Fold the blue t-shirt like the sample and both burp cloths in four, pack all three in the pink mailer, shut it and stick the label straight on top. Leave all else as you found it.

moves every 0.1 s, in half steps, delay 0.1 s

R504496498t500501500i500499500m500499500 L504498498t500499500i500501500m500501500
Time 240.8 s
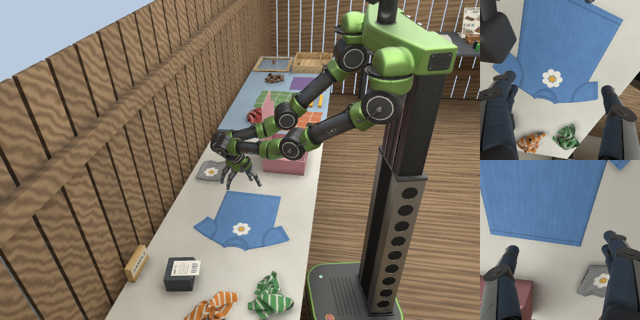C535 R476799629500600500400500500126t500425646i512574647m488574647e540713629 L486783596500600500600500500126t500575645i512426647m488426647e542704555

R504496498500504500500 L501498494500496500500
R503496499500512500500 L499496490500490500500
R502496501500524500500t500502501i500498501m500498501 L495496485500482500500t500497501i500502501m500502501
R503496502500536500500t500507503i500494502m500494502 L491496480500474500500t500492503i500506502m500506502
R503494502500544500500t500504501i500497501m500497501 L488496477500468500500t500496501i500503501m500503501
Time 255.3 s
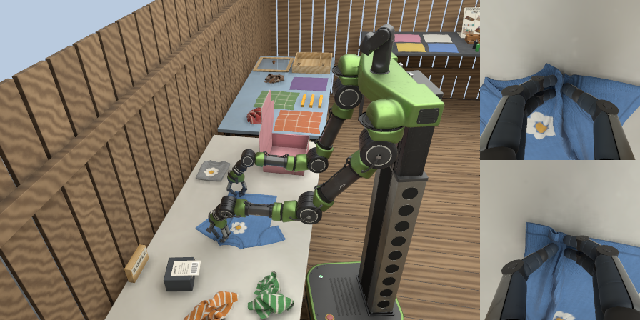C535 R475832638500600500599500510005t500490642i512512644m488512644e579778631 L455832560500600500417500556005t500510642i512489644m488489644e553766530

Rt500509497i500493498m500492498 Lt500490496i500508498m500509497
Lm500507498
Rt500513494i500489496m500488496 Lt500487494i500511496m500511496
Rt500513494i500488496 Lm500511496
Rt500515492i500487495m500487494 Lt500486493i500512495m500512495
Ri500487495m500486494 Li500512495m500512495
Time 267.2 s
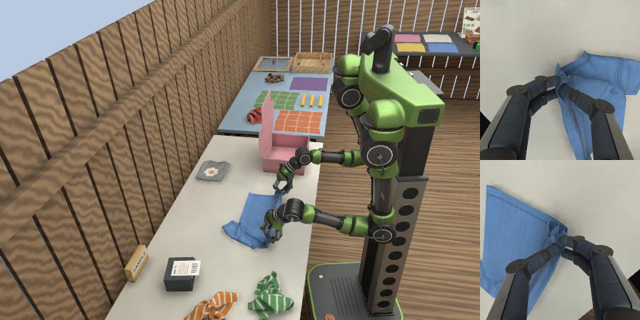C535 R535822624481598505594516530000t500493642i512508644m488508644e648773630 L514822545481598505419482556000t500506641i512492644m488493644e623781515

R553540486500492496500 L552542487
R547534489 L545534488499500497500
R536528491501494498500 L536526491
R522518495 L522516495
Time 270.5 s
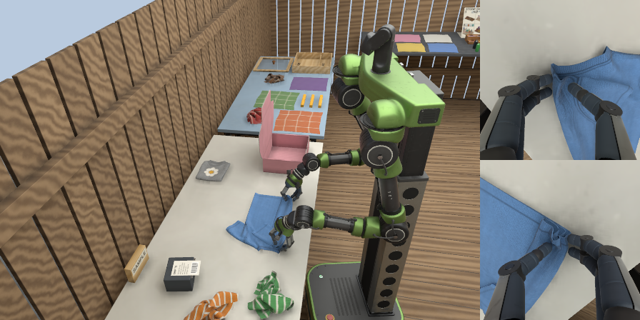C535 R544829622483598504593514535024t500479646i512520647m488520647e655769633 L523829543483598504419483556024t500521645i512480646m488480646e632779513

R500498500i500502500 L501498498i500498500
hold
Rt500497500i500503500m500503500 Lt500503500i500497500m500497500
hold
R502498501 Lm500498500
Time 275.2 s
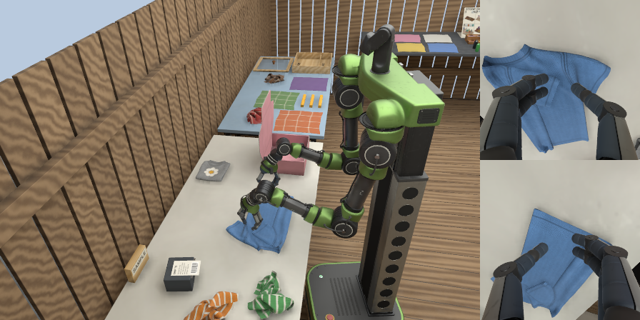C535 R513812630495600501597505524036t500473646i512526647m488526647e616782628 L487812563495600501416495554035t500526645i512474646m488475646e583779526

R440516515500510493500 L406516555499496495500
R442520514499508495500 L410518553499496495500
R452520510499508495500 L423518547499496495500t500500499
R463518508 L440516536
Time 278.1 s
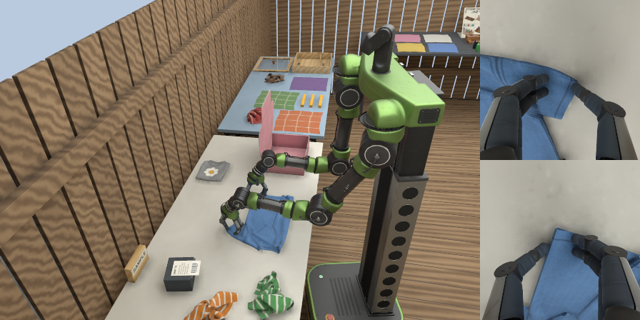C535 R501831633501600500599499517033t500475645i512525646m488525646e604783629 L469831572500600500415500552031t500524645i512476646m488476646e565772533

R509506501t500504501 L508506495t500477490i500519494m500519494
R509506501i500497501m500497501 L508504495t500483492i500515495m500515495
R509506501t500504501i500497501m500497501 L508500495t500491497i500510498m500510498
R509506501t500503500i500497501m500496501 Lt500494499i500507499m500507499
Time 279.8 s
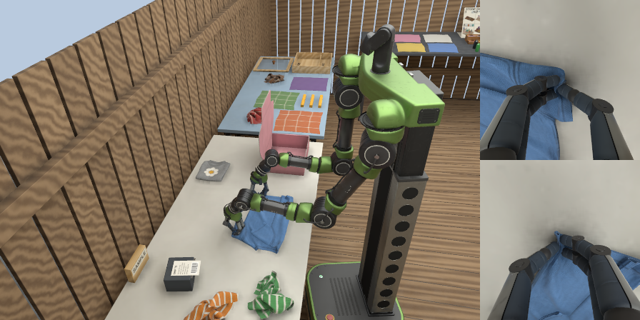C535 R505831633500600500599500517001t500490647i512507647m488508647e608783628 L472832570500600500415500552000t500505641i512492644m488492644e569774531

Rt500510496i500495498m500494498
Rt500520490i500489494m500487494
Rt500528484i500482490m500480490
Rt500528484i500481490m500479490
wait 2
R505502499500500500500 L503494499
R505498499501498503500 L504484498501500503500
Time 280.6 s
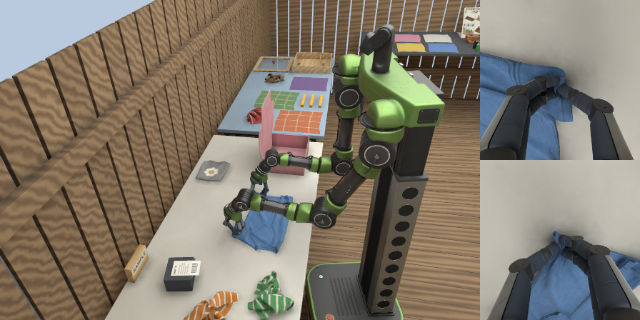C535 R505831633500600500599500517000t500491646i512507646m488508646e608783628 L472831570500600500415500552000t500505641i512492644m488492644e569774531

R505492499501498505500 L507470497501500505500
R507486497503498507500 L511458497502500508500
R508482498502498508500 L515454498502502508500
R508480498502496508500 L516454496502502508500
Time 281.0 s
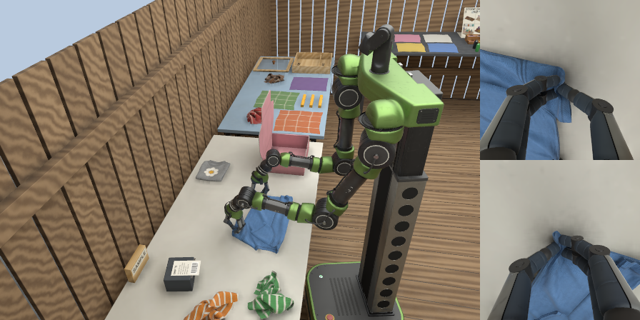C535 R506830633497600501598503518000t500492646i512507646m488508646e611783628 L473826569496600501415496552000t500505641i512492644m488492644e572775530

R508482498502496508500 L518456494502502508500
R508484498502496508500 L520460494502502508500
R509486496502496508500 L523464493502502508500
R511488497504494509500 L527466493502502508500
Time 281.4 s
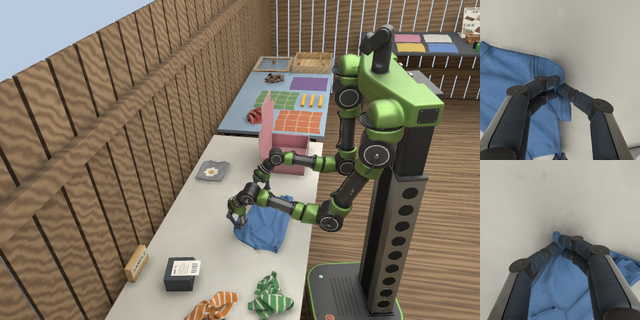C535 R506827633492600502598508521000t500492646i512507646m488508646e614782628 L476819569491600502416492553000t500505641i512492644m488492644e576777529

R511488497504494509500 L531468491502504508500i500514494
R514488497504494509500 L537470490502504508500
R514490497502494508500 L541472487502504508500
R515492495503494507500 L542476488502502508500
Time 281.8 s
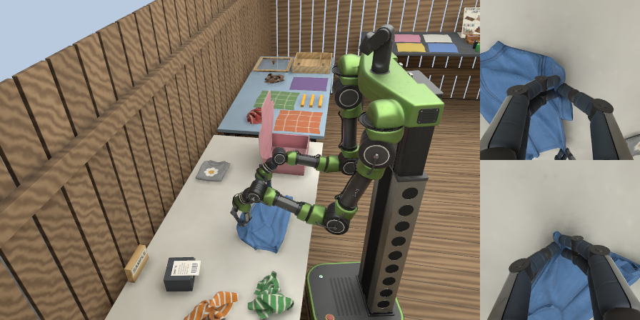C535 R508825633487599503596512524000t500492646i512507646m488508646e618782627 L482814567487599503417487555000t500505641i512492645m488492644e583779527

R514494497503494507500 L540480489501502505500
R511496497 L533486492501502505500
R508496498502496504500 L520492494
R504498498501498503500
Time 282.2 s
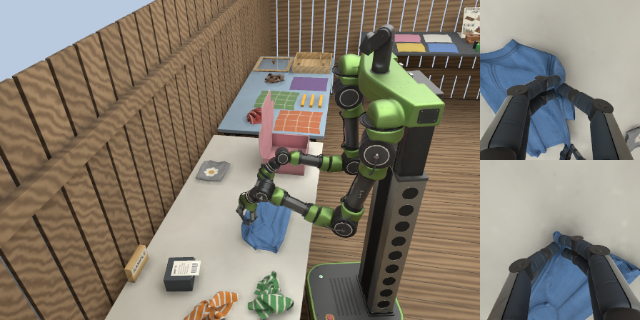C535 R510824632484599504595514527000t500492646i512507646m488508646e621781627 L487812566483598504418484556000t500505641i512492645m488492644e589781524

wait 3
L503498499
hold
R504498500
hold
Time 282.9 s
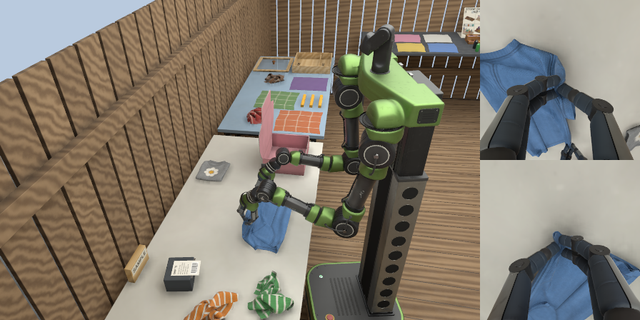C535 R510824632483598504595515528000t500492646i512507646m488508646e622781627 L487811566483598504419484556000t500505641i512492645m488492644e589781524

hold
hold
R505498499 L511496497501500503500
R509498496501498503500 L522494495
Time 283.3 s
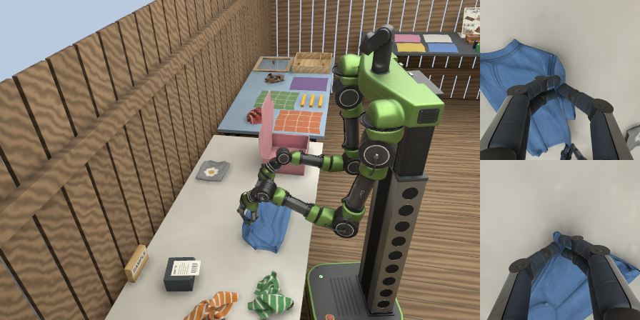C535 R510824632483598504595515528000t500492646i512507646m488508646e622781627 L487811566483598504419483556000t500505641i512492645m488492644e590781524

R516496496503496507500 L538492491502500508500
R520496494504496509500 L549492485503500511500
R522496495504496509500 L557496483504500512500
R522496495504496509500 L557498483504500512500
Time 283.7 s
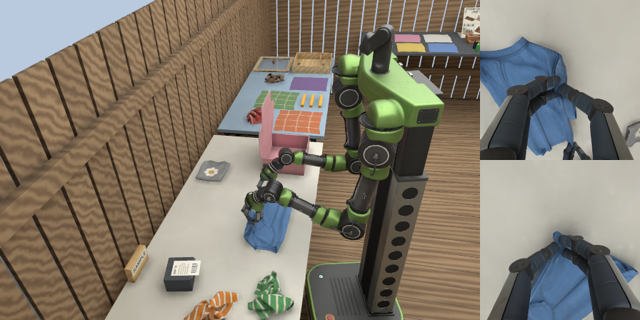C535 R513824631479598505594519530000t500492646i512507646m488508646e627780627 L494810564478597506420479555000t500505641i512492645m488492644e599782521

R519500495504496509500 L556504485503500511500
R518502494504496509500 L555512487503500511500
R518506494502496508500 L552520487501500510500
R518506494503496507500 L552528487504500509500
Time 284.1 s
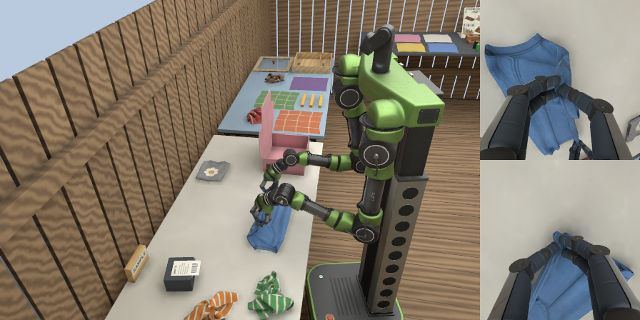C535 R515824631474596507592523532000t500492646i512507646m488508646e632779627 L503812562472596507421473555000t500505641i512492645m488492644e611782516

R518508497503496507500 L550532486504500509500
R516508496505496508500 L550536486504500509500
R516510496504496509500 L548536487503500511500
R516512496504496509500 L545538488503500511500
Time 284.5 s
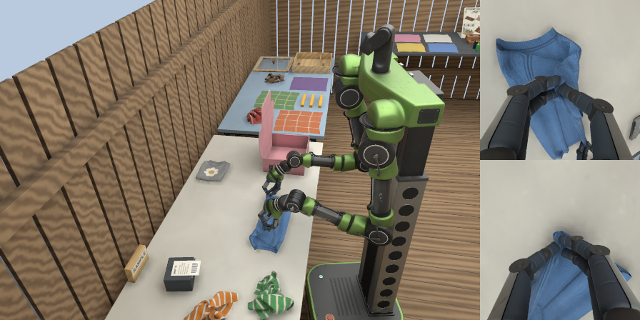C535 R518826630470595508590526535000t500492646i512507646m488508646e637777627 L511818560467594509423467554000t500505641i512492645m488492644e622781511

R515512498504498509500 L542540488503500511500
R515514498502498508500 L540542489503500511500
R512512496502498508500 L533538492501500510500
R511510497 L525530494502500508500m500514494
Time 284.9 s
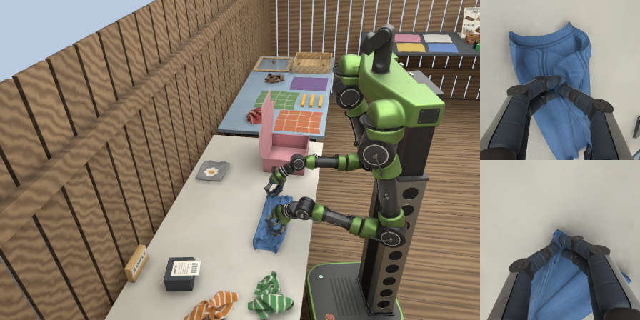C535 R520828630465593509588530536000t500492646i512507646m488508646e641776627 L517824558461591510425462554000t500505641i512492645m488492644e630779507

L516518496
hold
Li500514493
hold
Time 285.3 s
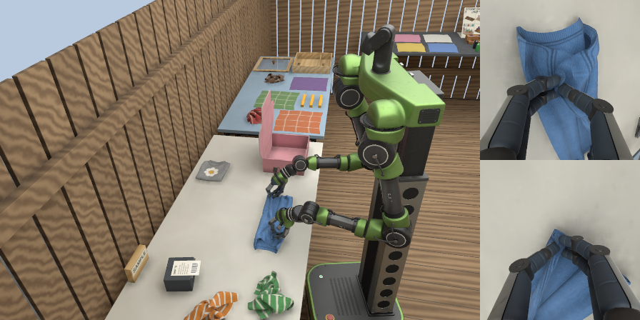C535 R521828629464593509588531537000t500492646i512506646m488508646e642775627 L519827558459591511426460554000t500505641i512492645m488492645e633778505

L500500500
hold
hold
hold
R500500500
hold
hold
R500500500
hold
hold
R500500500
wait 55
R499500502501500503500 L497500501
R496500502501500505500 L493498503501500503500
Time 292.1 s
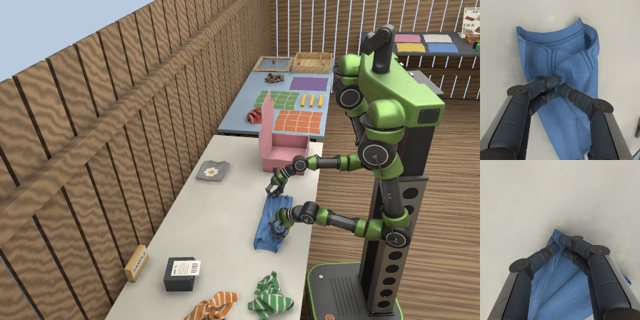C535 R521829629464593509588531537000t500492646i512506646m488508646e642775627 L519827558459591511426460554000t500505641i512492645m488492645e633778505

R492502502502500508500 L488498504501500505500
R489502503504500509500 L484496504502500508500
R487502502503500511500 L482496503503500511500
R486502503504500512500 L482496503503500511500
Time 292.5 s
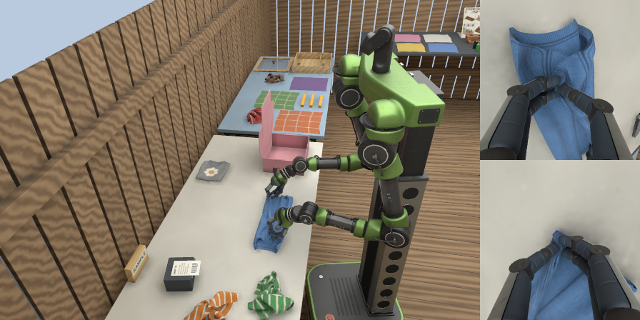C535 R519829630459591510586534537000t500492646i512506646m488508646e642775627 L516826558456589511427457553000t500505641i512492645m488492645e632778506

R489502503503500511500 L485496505502500508500
R492502502502500508500 L488498504501500505500
hold
L497500501501500503500
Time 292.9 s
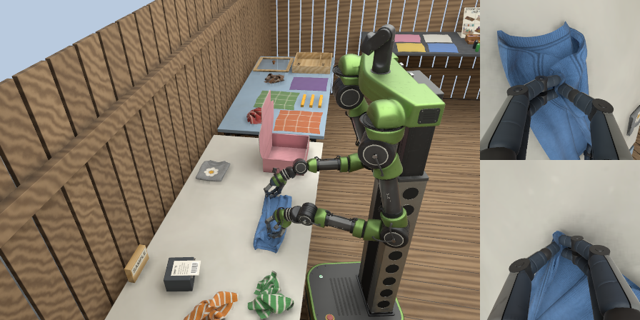C535 R517829630455589511584538538000t500492646i512506646m488507646e642775627 L514826559452587512429454553000t500505641i512492645m488492645e631779506

hold
L500498500
hold
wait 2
R503498499500500496500 L505500499499500495500
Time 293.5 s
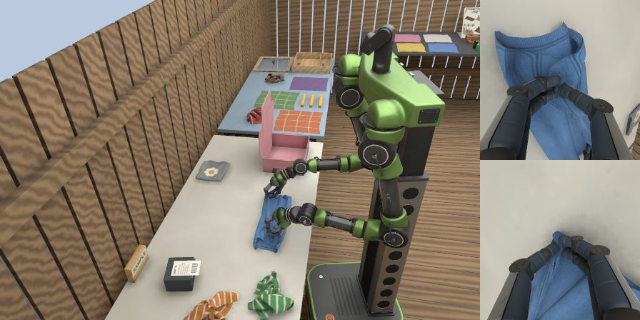C535 R517829630455588511584538538000t500492646i512506646m488507646e642775627 L514826559451587512429453553000t500505641i512492645m488492645e631778506

R505498499498500492500 L511498497498500492500
R508498498497500489500 L514498497496500488500
R510500499497500486500i500482491 L515498495497500486500t500485492i500514494
R510500499495500485500t500520489i500487494m500485493 L514498497497500486500t500486493i500513494m500513494
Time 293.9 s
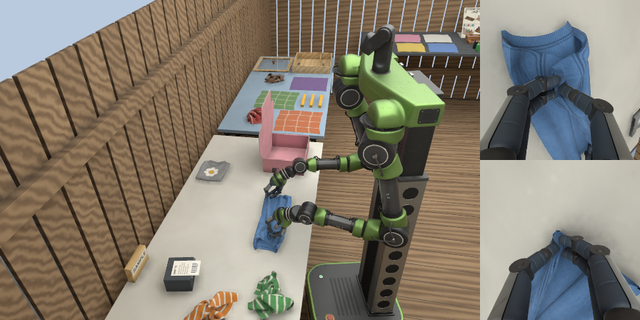C535 R518829630459591510586534537000t500492646i512506646m488507646e642776627 L516826559457589511427458554000t500505641i512492645m488492645e631779507

R510498499495500485500t500507496i500497498m500496498 L514498497497500486500i500512495m500512495
R510498499497500486500t500496499i500505500m500504500 L511500497497500486500t500491496i500508496m500508496
R508498498497500486500 L511500497495500485500t500503501i500499500m500499500
R508498498497500486500t500491500i500509501m500508500 L509498496497500486500t500510504i500493502m500493502
